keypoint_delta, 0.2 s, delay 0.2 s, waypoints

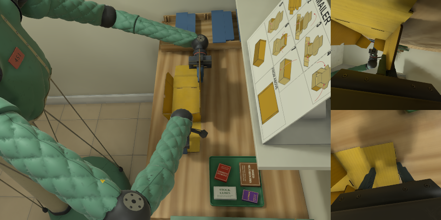R -49 1145 680, 0 100 8, -6 8 -100, 60. L 41 1091 1004, -6 26 -96, 100 0 -6, 3. Base. Camera 1161, -9 79 61, 99 12 0

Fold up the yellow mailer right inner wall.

R498486477503471548505505564 L500501500496499500505499499 B500500500
